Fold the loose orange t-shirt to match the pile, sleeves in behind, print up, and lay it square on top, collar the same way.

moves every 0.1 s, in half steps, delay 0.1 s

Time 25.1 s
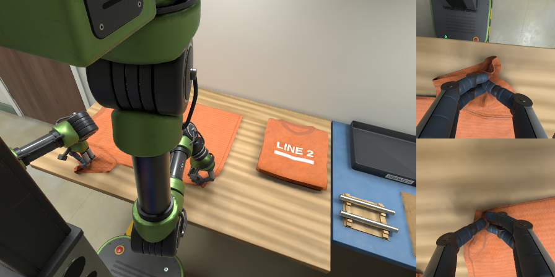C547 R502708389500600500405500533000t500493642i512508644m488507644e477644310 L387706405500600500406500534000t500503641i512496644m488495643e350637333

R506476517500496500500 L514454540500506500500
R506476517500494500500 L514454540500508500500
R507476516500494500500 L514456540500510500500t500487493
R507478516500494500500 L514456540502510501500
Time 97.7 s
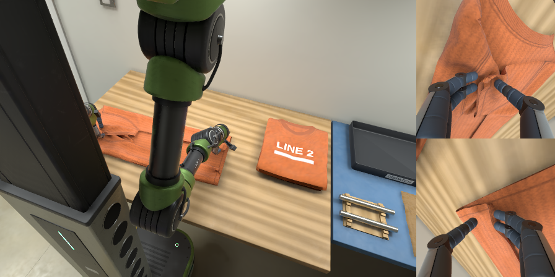C547 R522704433514590541440541431029t500476646i512523647m488522647e477637319 L393701445508597524489477597029t500524645i512478646m488478647e373623334

R496468490490500503500 L500470500492500503500t500502500
R496464490490500503500t500497500i500503500m500503500 L501464498492500503500t500503500i500497500m500497500
R496458490490500503500 L499460497492500503500
R496456488490500504500t500497500i500502500m500503500 L499456497492500503500t500503500i500497500m500497500
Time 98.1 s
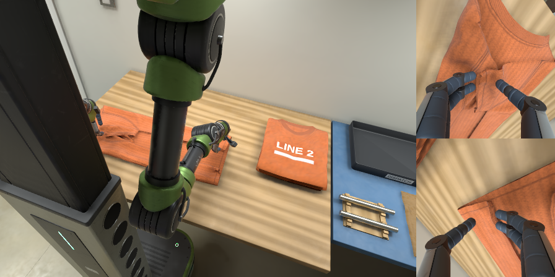C547 R521699431513592537440537429035t500473646i512526647m488525647e476637318 L392697444507598520489481597035t500527646i512475646m488475647e372624335

R494452487490500504500 L499454497490500503500
R494456487490500504500i500502500m500502500 L501458496490500503500m500498500
R496464490490500503500 L501466498
R499476493 L501476498495500502500
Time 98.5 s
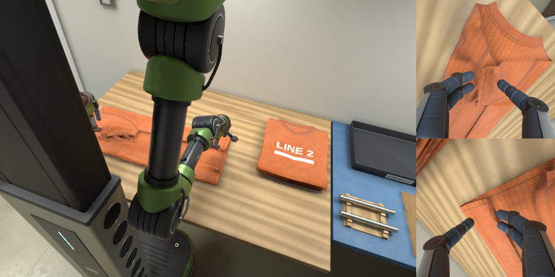C547 R521692429511594532439531428040t500471646i512528647m488528647e476636317 L392690444505599516489485598041t500530646i512472646m488472647e372624335

hold
hold
R500498500
hold
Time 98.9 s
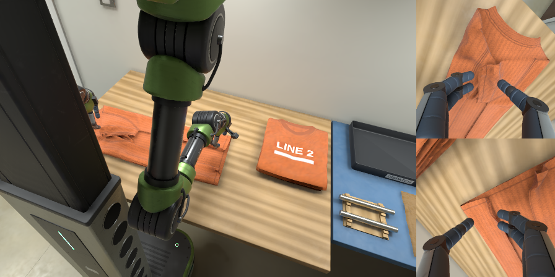C547 R520689428510595529439529427041t500470646i512529647m488529647e476636317 L392687443504599513489487599041t500530646i512472646m488471647e371624336

hold
B499502499
B497507495
B495514488
B492522482
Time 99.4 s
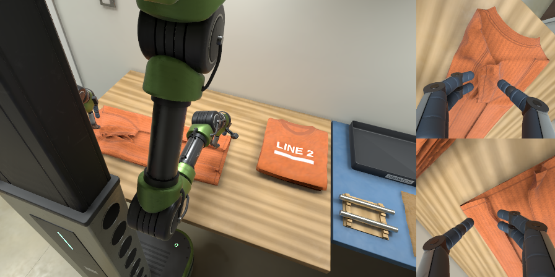C547 R520689427510595529438529427041t500470646i512529647m488529647e475636317 L392687444504599513490487599041t500530646i512472646m488471647e370624336

B490530477
B487536472
B485542467
B484548462
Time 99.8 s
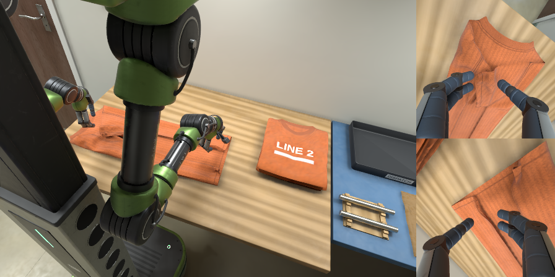C547 R512689421512595528433529431041t500470646i512529647m488529647e459636314 L385687446505599513497487599041t500530646i512472646m488471647e356624340

B483553458
B481557455
B480561452
B479564450
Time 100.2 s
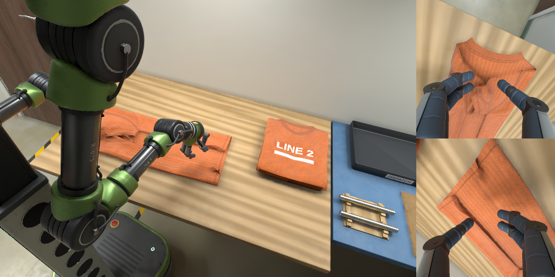C547 R495689411515595527425529440041t500470646i512529647m488529647e429636312 L372687452507599512509487599041t500530646i512472646m488471647e330624351

B479565449
B478566448
B478566447
B479565448
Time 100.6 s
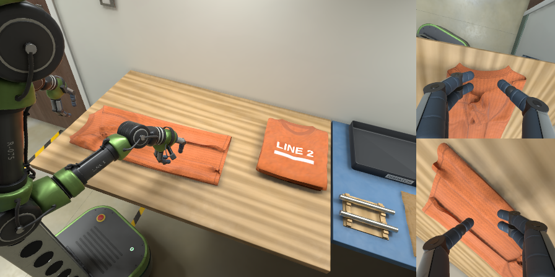C547 R472689403520595524417529453041t500470646i512529647m488529647e392636315 L358687462509599511525487596041t500530646i512472646m488471647e300624369

B480564450
B480561452
B481557455
B482553458
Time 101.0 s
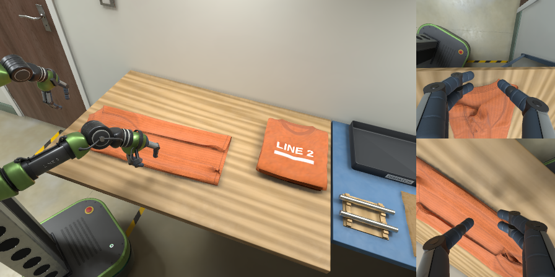C547 R449689398523595521410529466041t500470646i512529647m488529647e356636323 L345687474510599510539487591041t500530646i512472646m488471647e274624391

B484548462
B486542466
B487536471
B489530477
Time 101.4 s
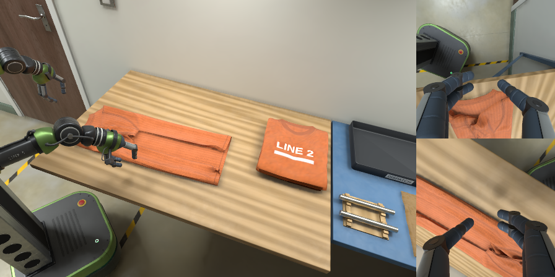C547 R431689396526595518407529477041t500470646i512529647m488529647e330636333 L337687485512599508550487586041t500530646i512472646m488471647e256624410

B492522483
B495515488
B497507494
B500504495
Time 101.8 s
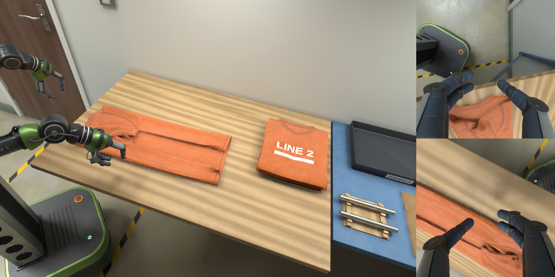C547 R422689397527595516406529483041t500470646i512529647m488529647e318636339 L333687490512599507555487583041t500530646i512472646m488471647e249624421

B504507489
B509514478
B513521467
B517527457
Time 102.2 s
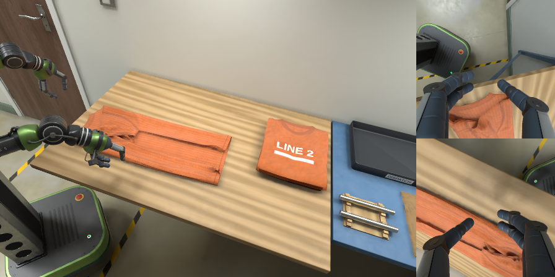C547 R422689395527595516405529486041t500470646i512529647m488529647e315636343 L337686491512599508558487581041t500530646i512472646m488471647e249624426

B521533448
B525538440
B527541433
B529543428
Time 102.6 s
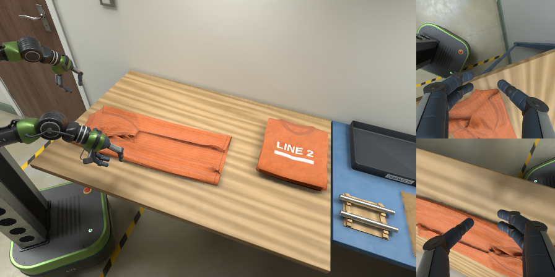C547 R421689395529595511404529501041t500470646i512529647m488529647e308636359 L352687503513599505569487571041t500530646i512472646m488471647e255624452

B531546425
B532547423
B533547422
B532547424
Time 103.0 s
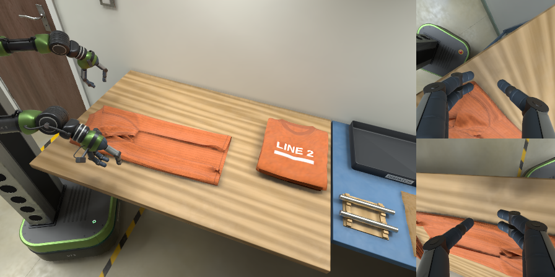C547 R420689393531595504407529523041t500470646i512529647m488529647e301636384 L377687515514599502584487553041t500530646i512472646m488471647e271624486

B530545427
B528542431
B526538436
B523534444
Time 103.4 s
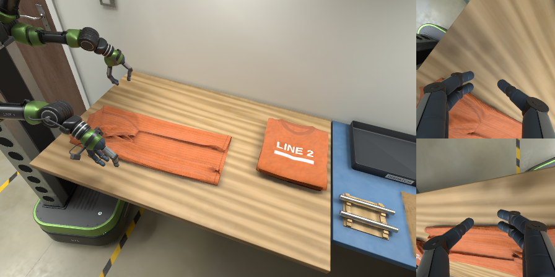C547 R419689392531595497415529543041t500470646i512529647m488529647e301636410 L405687520514599499594487533041t500530646i512472646m488471647e295624516

B519529453
B515524462
B510518472
B506511483
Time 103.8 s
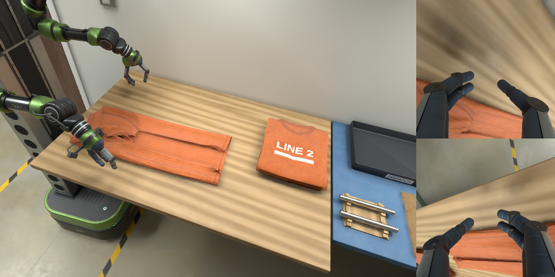C547 R418689391530595492422529555041t500470646i512529647m488529647e304636426 L423687520513599497597487518041t500530646i512472646m488471647e314624532

hold
hold
hold
hold
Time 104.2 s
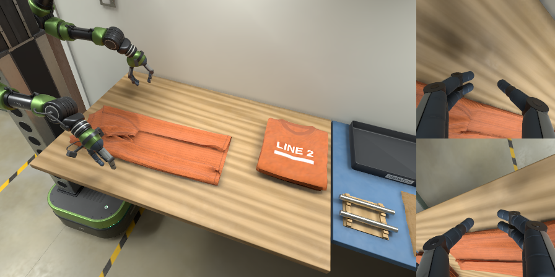C547 R417689391530595491424529558041t500470646i512529647m488529647e305636430 L427687520513599496598487516041t500530646i512472646m488471647e318624536

hold
hold
R504500501 L504502501
R504502500 L505504498
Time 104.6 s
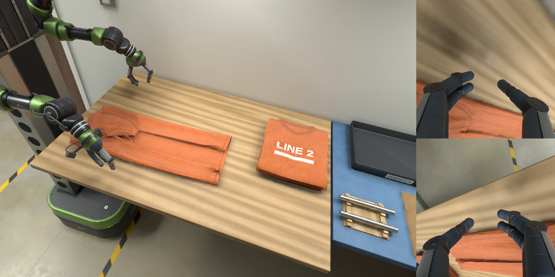C547 R417689391530595491424529558041t500470646i512529647m488529647e305636429 L426687519514599496598487516041t500530646i512472646m488471647e318624535

R510506497 L510506496
R514508497 L516510493
R523510496501498503500 L523516492500502500500
R527512496 L530520490501502503500i500499500
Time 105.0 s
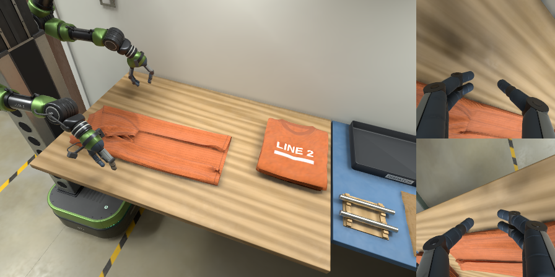C547 R418690390530595491424529558041t500470646i512529647m488529647e306637429 L428687519514599496598487516041t500530646i512472646m488471647e319625535

R536516497500498504500 L537524487501504503500
R543516495500498504500 L545526484
R550518494500498504500 L553528480499504502500
R556518494500498504500 L559530476499504502500
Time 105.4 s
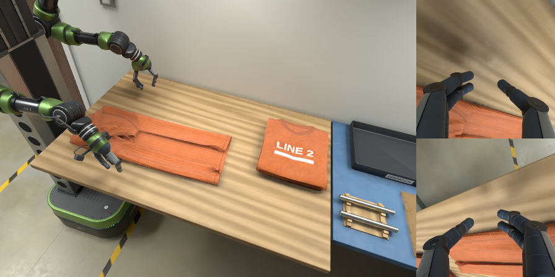C547 R423692390528596492423527557041t500470646i512529647m488529647e311639427 L433691517512599497598488514041t500530646i512471646m488471647e325630535

R561520494502496505500 L565530472501506503500
R565518494502496505500t500499500m500501500 L570530470t500501500m500499500
R567516494502496505500 L573528469502506501500
R567512494500496504500 L573524467
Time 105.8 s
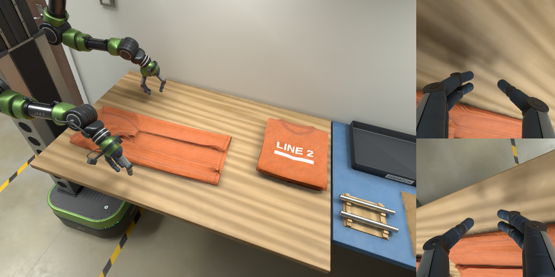C547 R433695389525597493421525556041t500470646i512529647m488529647e321643424 L443696513511599497599490511042t500530646i512471646m488471647e336636534

R568508497500496504500 L574520465501506503500
R568506497500496504500 L575516463
R567504499502498505500 L575514463501506503500
R567502499502498505500i500501500 L576510461
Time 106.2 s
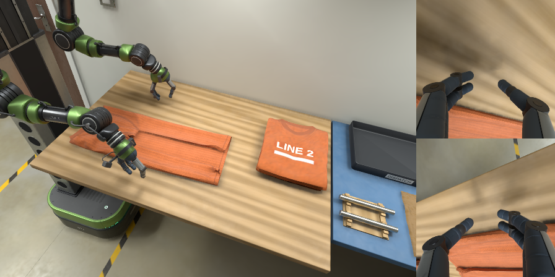C547 R444697388522597494419522554042t500470646i512529647m488529647e333645421 L455700507510599497599491508043t500531646i512471646m488471647e349641531

R569498500501496507500 L575506459499506502500
R569496500 L575504459499506502500
R568492501500496504500 L575500457501506503500
R566492503500496504500 L573496456
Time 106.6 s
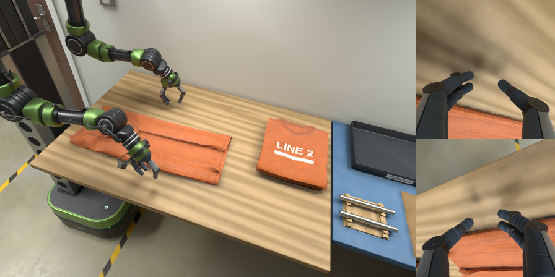C547 R455698388519598495417519553043t500470646i512530647m488529647e345646418 L468702501508600497600492505043t500531646i512471646m488471647e363645528

R568488503500496504500 L574492454501506503500
R568486503502496505500t500499500 L572488453i500499500m500499500
R567482505502496505500 L573484452499506502500
R567480505502496505500 L571482451499506502500
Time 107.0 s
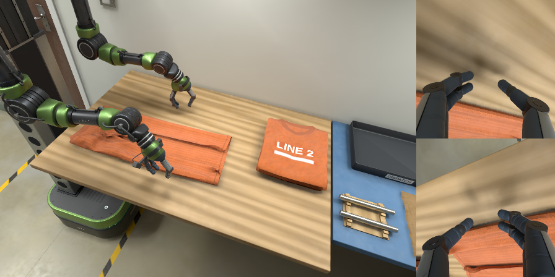C547 R466696389516599496416516551043t500469646i512530647m488529647e357645416 L480701494507600498600493502043t500531646i512471646m488471647e377646523

R566476507500496506500 L570478448501506503500
R564474508500496506500 L570474448
R564472508500496504500 L568470448502506501500
R564470508502496505500m500501500 L566468447t500501500
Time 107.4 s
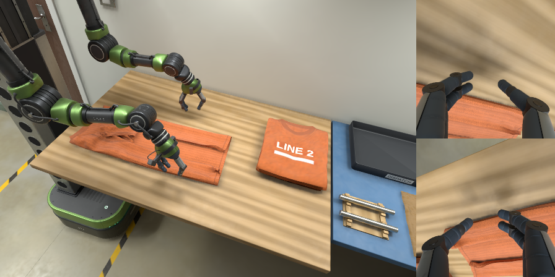C547 R477693390513599497414513550043t500469646i512530647m488529647e369642414 L492698486505600498600495499043t500531646i512470646m488470647e390645518

R563466510502496505500 L565464446499506502500
R560464511502496505500 L563462445499506502500
R559462513500496504500 L563458445501506503500
R559460513500494504500 L561454445501506503500
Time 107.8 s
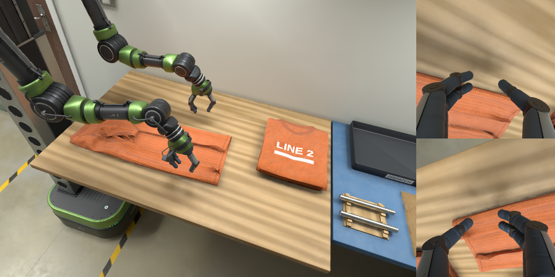C547 R487688391510600498413509548044t500469646i512530647m488530647e381638413 L503693477504600498600496496044t500531646i512470646m488470647e403641513

R557458514500494506500 L559450444501506503500
R557454514 L555448442
R554452515502496505500 L553444443502506501500
R554450517502496505500t500499500i500501500 L551442443502506501500i500499500m500499500
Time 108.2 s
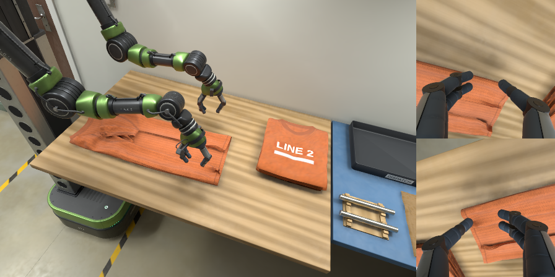C547 R497682393507600498411507545044t500469646i512530647m488530647e391633412 L512686468502600499600498493044t500531646i512470646m488470647e415636506

R552450516502494505500 L548438444501506503500
R547448517500496504500 L544438444499506502500
R543450517500496504500 L540440449
R537454515500496504500 L533444455500504500500
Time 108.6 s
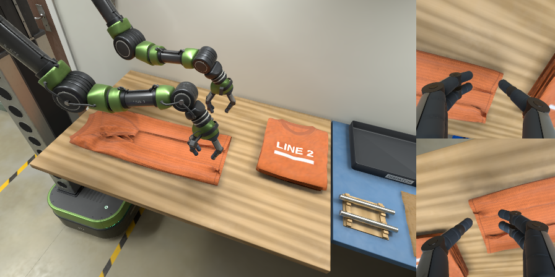C547 R506675396504600500410503543045t500468646i512530647m488530647e401626412 L521677459501600499599499490045t500531646i512469646m488469647e425629500

R531458514500496504500 L526450461502504501500
R525464512m500501500 L522456466t500501500
R520468510501498503500 L517462472499504502500
R516474509501498503500 L513470479
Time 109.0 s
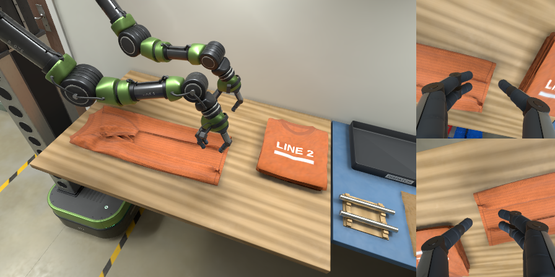C547 R511668398501600500409501541045t500468646i512530647m488530647e408620413 L526669452500600500599500488045t500532646i512469646m488469647e432622495

R510480506 L508478486
L504484491
R501492503
L499494497
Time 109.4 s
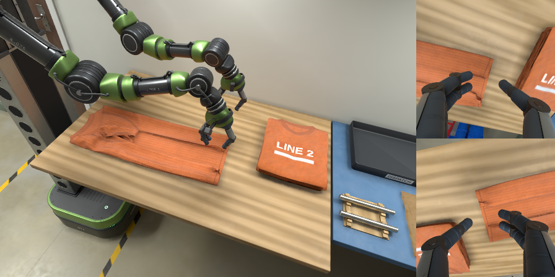C547 R514665399500600500409500541045t500468646i512530647m488531647e411617413 L528665449500600499599500487046t500532646i512469646m488469647e434619493

hold
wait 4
R496496500 L497496503
L495496502
hold
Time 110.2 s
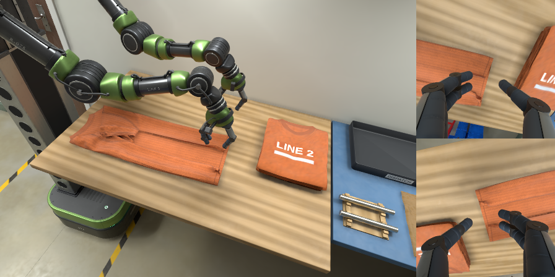C547 R514664399500600500409500541045t500468646i512530647m488531647e412617413 L528664449500600499599500487046t500532646i512469646m488469647e435619492

R496498500
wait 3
R497500501 L497502501
R497512501e504510500 L497512501e505508498
R497528501e504526500 L497528501e505526498
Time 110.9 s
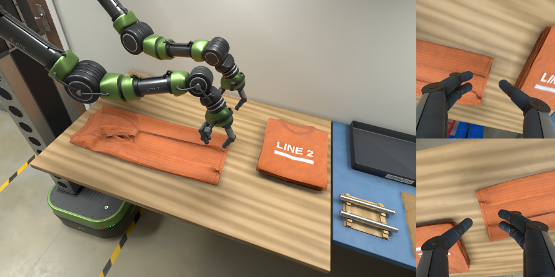C547 R514664399500600500409500541045t500468646i512530647m488531647e411618413 L528664449500600499599500487046t500532646i512469646m488469647e434619493

R497548501e504542500 L497546501e505542498
R497562501e504550500 L498562499e503550497
R497564501e504552500 L498564499e503552497
R497560501e504552500 L497560501e503552497
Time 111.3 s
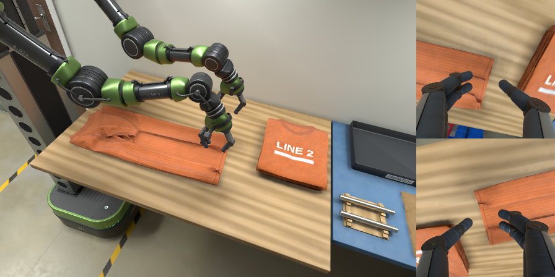C547 R514671399500600500409500541045t500468646i512530647m488531647e411624413 L528671449500600499599500487046t500532646i512469646m488469647e434625493

R497556501e504552500 L497556501e503552497
R496556500e504552500 L497556501e503552497
R496552500e504552500 L497552501e505550498
R498552499e504550500 L497552501e505550498
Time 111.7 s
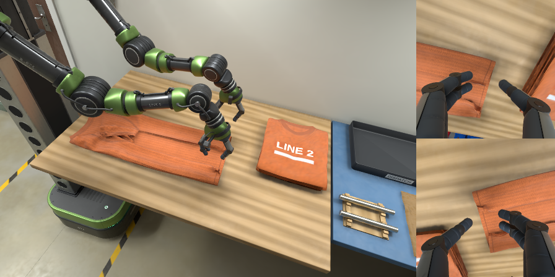C547 R514681399500600500409500541045t500468646i512530647m488531647e411633413 L528681449500600499599500487046t500532646i512469646m488469647e434634493

R498550499e505550498 L497550501e505550498
R498546499e505550498 L497546501e505550498
R497532501e504542500 L497532501e506542496
hold
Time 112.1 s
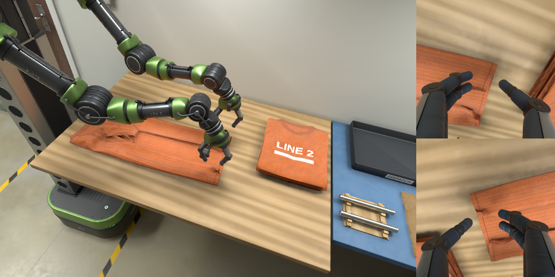C547 R514690399500600500409500540045t500468646i512530647m488531647e411641413 L528689449500600499599500487046t500532646i512469646m488469647e434643493

hold
hold
hold
R498502499 L498502499
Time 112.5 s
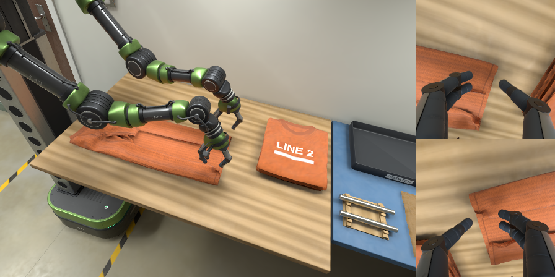C547 R514692399500600500409500541045t500468646i512530647m488531647e411645413 L528692449500600499599500487046t500532646i512469646m488469647e434646492

R499506497t500501500 L498506499502500501500t500499500
R500512496499498502500 L499512497502502501500
R500518496501498503500m500499500 L499518497501502503500m500501500
R500524494500498504500 L500524496501502503500i500501500
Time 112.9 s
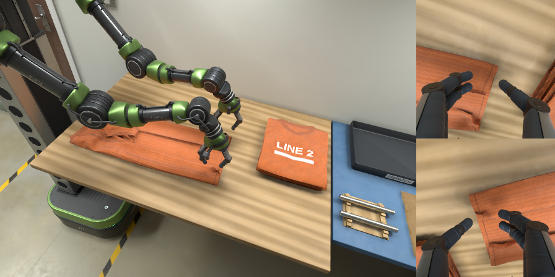C547 R514693399500600500408500540045t500469646i512530647m488531647e411645413 L528693449499600500599501486045t500532646i512469646m488469647e435646492

R501530492500498504500i500499500 L502530494500502504500t500499500i500501500
R504534491500496504500 L502534494502504505500
R504536489502496505500t500501500m500499500 L502536494m500501500
R503536488 L502538494502504505500
